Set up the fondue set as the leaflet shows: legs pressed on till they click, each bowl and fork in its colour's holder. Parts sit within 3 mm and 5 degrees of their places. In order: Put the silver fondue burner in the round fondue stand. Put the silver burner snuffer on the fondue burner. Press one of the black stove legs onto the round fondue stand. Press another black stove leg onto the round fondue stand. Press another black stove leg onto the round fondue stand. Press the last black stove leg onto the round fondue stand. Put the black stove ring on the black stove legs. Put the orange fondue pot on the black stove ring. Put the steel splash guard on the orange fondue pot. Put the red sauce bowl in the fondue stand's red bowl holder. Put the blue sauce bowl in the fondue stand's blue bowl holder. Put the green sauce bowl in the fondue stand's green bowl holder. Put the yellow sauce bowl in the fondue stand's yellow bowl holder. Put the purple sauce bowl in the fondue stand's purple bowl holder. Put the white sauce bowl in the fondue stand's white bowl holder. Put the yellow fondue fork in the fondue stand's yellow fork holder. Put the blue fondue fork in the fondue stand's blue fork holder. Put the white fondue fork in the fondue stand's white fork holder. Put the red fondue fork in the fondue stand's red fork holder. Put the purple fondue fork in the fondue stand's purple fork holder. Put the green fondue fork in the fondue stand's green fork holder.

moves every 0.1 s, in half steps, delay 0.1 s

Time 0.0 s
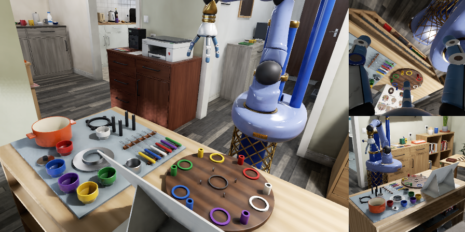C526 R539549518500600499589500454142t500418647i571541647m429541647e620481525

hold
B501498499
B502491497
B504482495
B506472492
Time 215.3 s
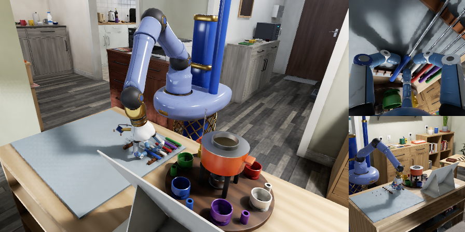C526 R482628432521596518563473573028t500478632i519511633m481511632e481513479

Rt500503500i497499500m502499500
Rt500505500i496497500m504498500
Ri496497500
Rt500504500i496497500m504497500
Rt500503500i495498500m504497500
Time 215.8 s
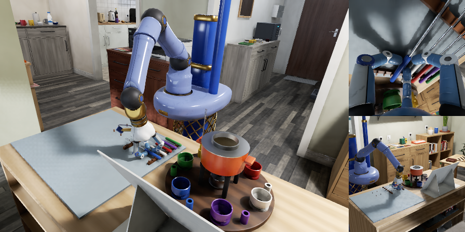C526 R482628432521596518563473573021t500482632i516509633m484510632e481513479

Rt500498500i495498500m504497500
Ri500500499m504497500
Rm505497500
hold
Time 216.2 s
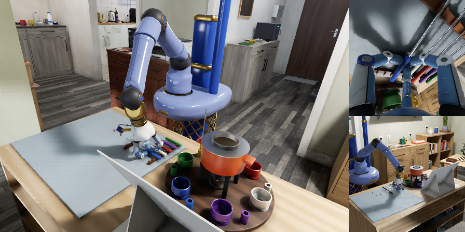C526 R482628432521596518563473573016t500481633i512508633m487507633e481513479

Rm505497500
Rm505497499
Rm505496499
R498498500m505496499
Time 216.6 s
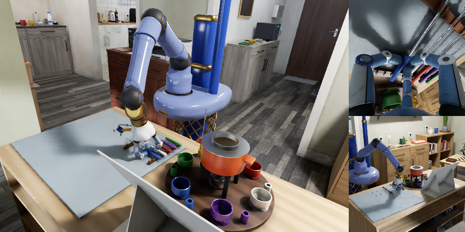C526 R482628432521596518563473573015t500481633i514508632m491506634e481513479

R498494500t500506497i494497496m506495494
R498488500t500511494i488493491m512491488e508494500
R500482500t500514491i484491487m515489483
R502474500i488492490m513489485
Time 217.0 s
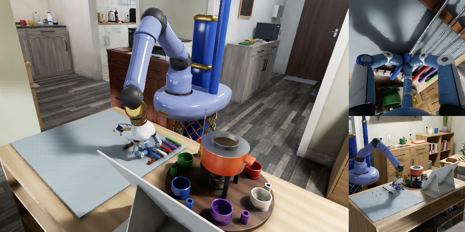C526 R481627432521596518563473573008t500483632i510506630m496506632e482512479

R502468500t500513493i487492491m514488486
R500466500
R500478500
hold
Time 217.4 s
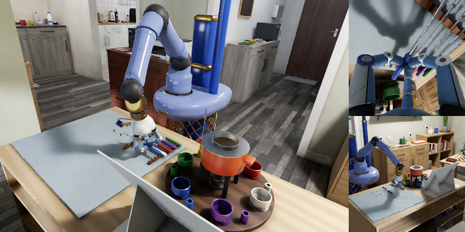C526 R482620432521596517563473573007t500484632i509506631m496506632e483508482

hold
R501468504502504498500
R504436511504510497500
R511422522507520495500
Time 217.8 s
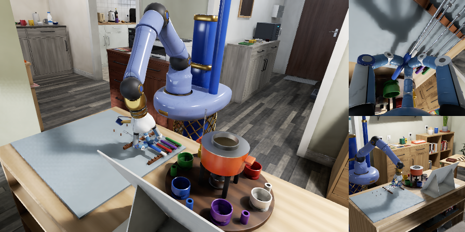C526 R482618432522596518564472572007t500484632i509506631m496506632e483507483

R516428531513530493500
R520440531515534491500
R522452528514536489500
R523464524514536489500
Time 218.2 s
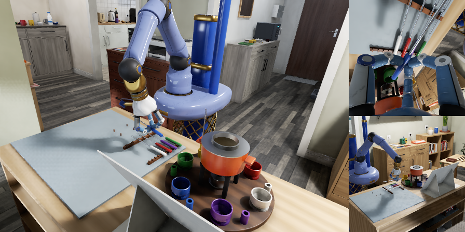C526 R486602438531593519576464554007t500484632i509506631m497506632e485498492

R522470520514536489500
R524476516514536489500
R523478512514536489500
R522480508514536489500
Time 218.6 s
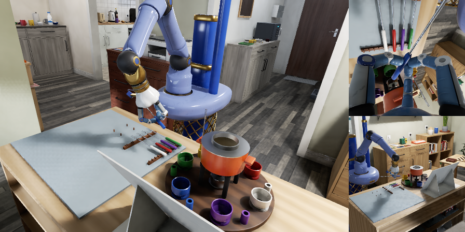C526 R490596442541589518583455533007t500484632i509506631m497506632e486496495

R522480506514536487500e504492507
R521482502514536487500
R520482498514534487500
R519484494514534487500
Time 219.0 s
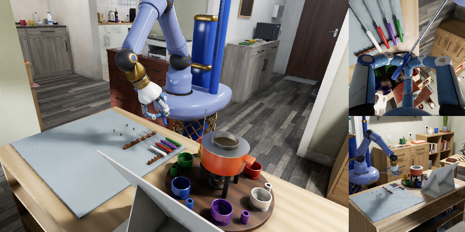C526 R495592443552584514584446506007t500484632i509506631m497506632e486494496

R519484492514534487500
R518486490514534487500
R516486487516534487500
R515486483516534487500
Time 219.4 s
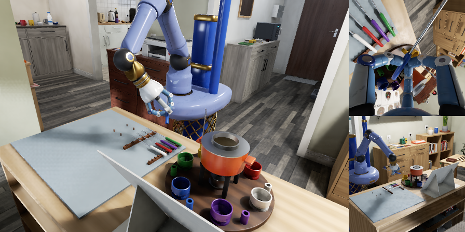C526 R500589441562578508577440480007t500484632i509506631m497506632e486493497

R515486481515534485500
R512486479515534485500
R511486475515534485500
R511486471515532485500
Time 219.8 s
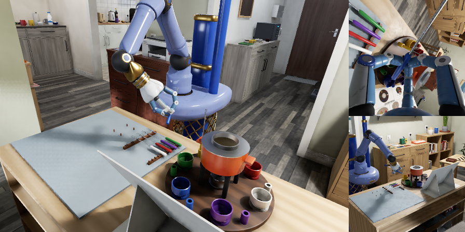C526 R503585436572570499561436453007t500484632i509506631m497506632e484494497

R510488469515532483500
R508488466515532483500
R505488464515532483500t500513492i488492489m513487486
R504488460517532482500
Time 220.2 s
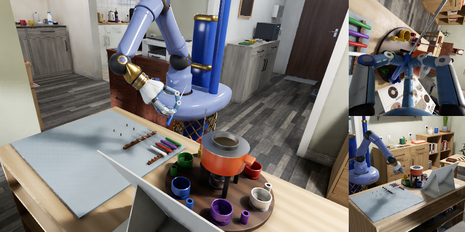C526 R505583430578562491543437436007t500484632i509506631m497506632e483496496

R502488459517532480500
R501490455517530480500
R501490453517530480500
R500492449516530478500
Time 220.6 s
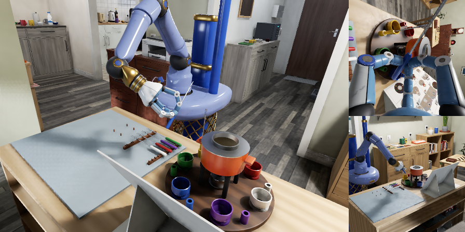C526 R506580421582554480519441421007t500484632i509506631m497506632e481498493

R500492447516530478500
R499492445516530478500e496522478
R499494441516528476500
R498496439515526475500
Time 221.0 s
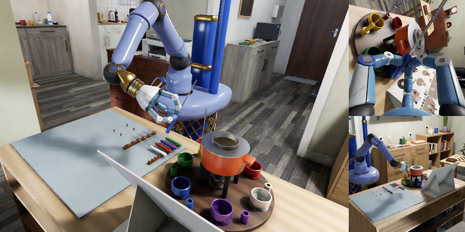C526 R506578410584544469493451413007t500484632i509506631m497506632e480503489

R497498435515526475500
R501500431515526475500
R502502428515526473500
R504506426515524471500
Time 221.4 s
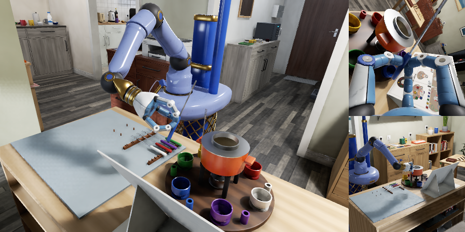C526 R506577396585533458470465411007t500484632i509506631m497506632e477510484

R507510423515522471500
R514516418514520469500
R522524414514518467500
R530540415512516467500
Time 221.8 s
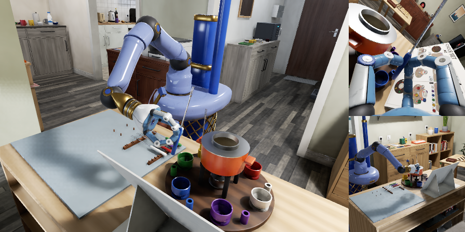C526 R508579378583519448450486414007t500484632i509506631m497506632e476526474

R539552421509512472500
R539556441506508480500
R533554461502506487500
R519542482t500513491m512486486
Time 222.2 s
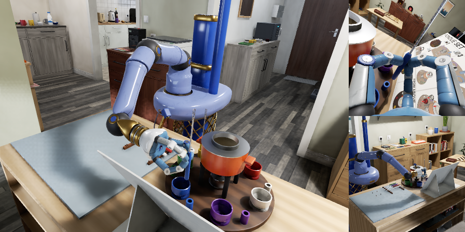C526 R515588364583508444444501417007t500484632i509506631m497506632e478541467

R507530495
R502514500
hold
R500500500
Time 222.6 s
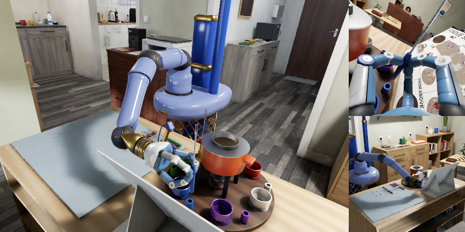C526 R517594361582506443443502418007t500484632i509506631m497506632e479549465

hold
R500504502
R500520502505500503500
R498538502507500505500
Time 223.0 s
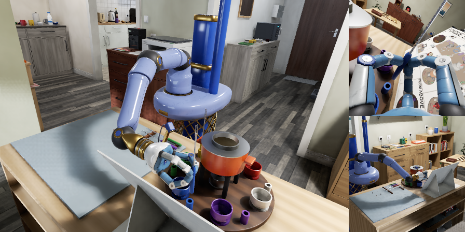C526 R517595362582506443443502418007t500484632i509506631m497506632e479549465

R498538502507500503500
R500530502
R500520502
R500518500
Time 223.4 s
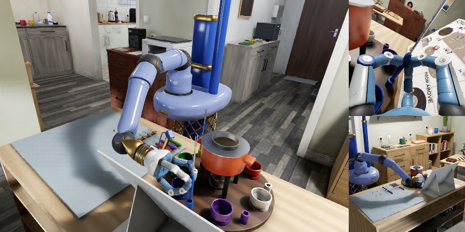C526 R517603362582510443443504418007t500484632i509506631m497506632e479553464

R500514500
R500514500
hold
R500504500
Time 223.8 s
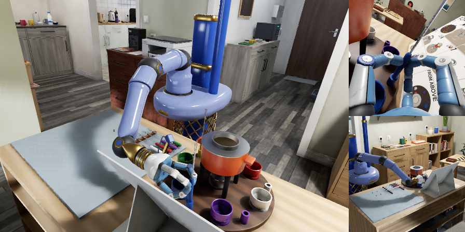C526 R517606362582510443443504418007t500484632i509506631m497506632e479555464

hold
hold
R500510500
R500520502
R500524502
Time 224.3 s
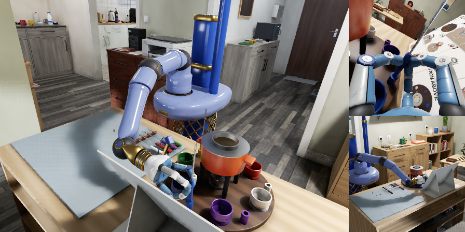C526 R517607362582510443443504418007t500484632i509506631m497506632e479556464

R500520500e507518496
R500516500e509516494
R500514500
hold
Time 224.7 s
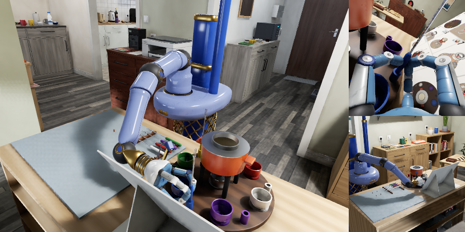C526 R517611362582510443443504418007t500484632i509506631m497506632e481560463

hold
hold
Rt500507496i493496495m506493494
R498500502t500499500i499500500m501500500
Ri501500500m499500500
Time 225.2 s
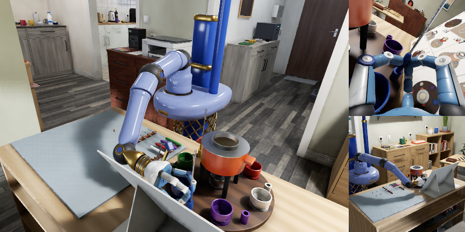C526 R517612362582510443443504418007t500484632i509506631m497506632e481561463

Rt500498500i502501500m498501500
Rt500498500
R500498500t500497500i502502500m498501500
Rt500495500i506503500m490504500
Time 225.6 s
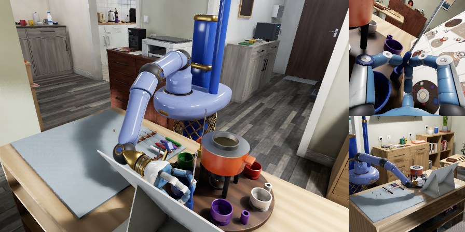C526 R517612362582510443443504418011t500481632i510507631m495507633e480561463

Rt500497500i506503501m488504500
Rt500500501
Ri503501501m494501500
R493498505
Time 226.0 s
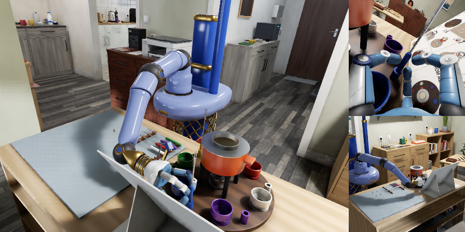C526 R517612362582510443443504418024t500479632i516510632m484511632e480561463

R486498511
R477496517
R471494520t500499499i502501500m498501500
R463480532498498502500
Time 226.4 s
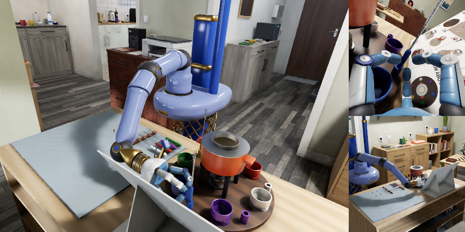C526 R513611364582510443443504418025t500479633i517510632m482510632e479559464

R456466545497494507500t500499500
R458458565493488514500
R467456580487482519500
R482462585484476524500
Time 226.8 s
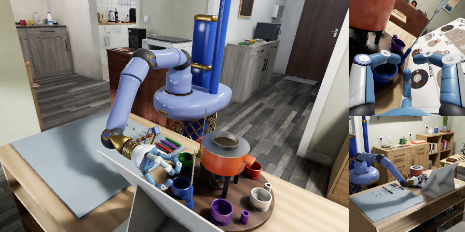C526 R505605375583513447446497416028t500478633i519511632m481511633e472548468

R496472580485472525500
R505482575482472524500
R510486569482470524500
R511490567482470524500e514458509
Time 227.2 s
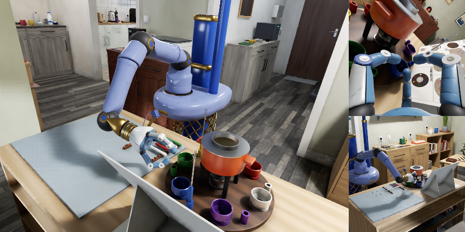C526 R504600392588522459463478409028t500478633i519511632m481511633e470533473

R512494563484468522500e518464507
R514496560483468520500e514468509
R512498559482468520500e514470509
R509498557482468520500
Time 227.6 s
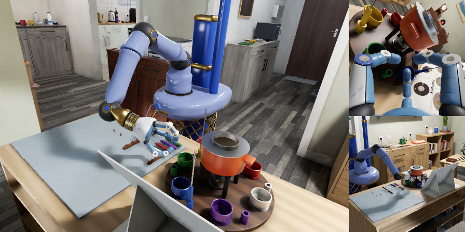C526 R507600407591534476490461408028t500478633i519511632m481511633e473523476

R509500555482468520500
R508504551482468520500
R506504550481468518500
R505504548481468518500
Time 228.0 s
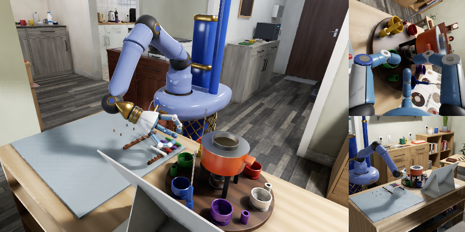C526 R508600417590543488512451414028t500478633i519511632m481511633e475519478

R503504546481466516500
R501506545481466516500
R498508541481468516500
R496508540481468516500
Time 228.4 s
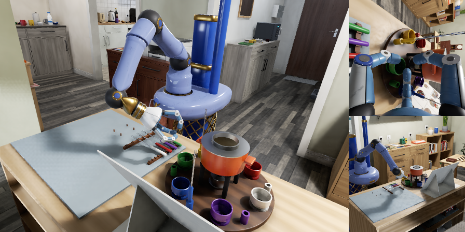C526 R508602428585553502539441429028t500478633i519511632m481511633e478513480

R495506538482466514500
R492506534482466514500
R492508532482468514500
R490508531482468514500
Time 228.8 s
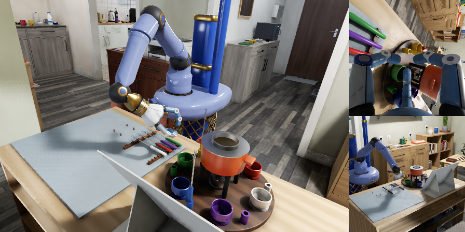C526 R507604435578561512557438446028t500478633i519511632m481511633e480511482

R489508527482466512500
R487508525482466512500e517486503
R484510524482466512500
R483508520482466512500
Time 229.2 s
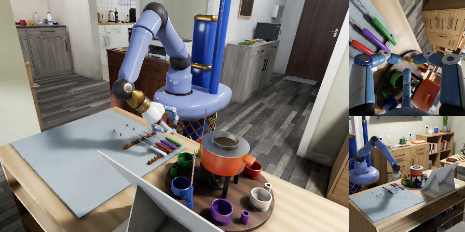C526 R503606441567571522574438473028t500478633i519511632m481511633e483507483

R483508518482466512500
R482508514482466512500
R482508512482466510500
R481506508482466510500
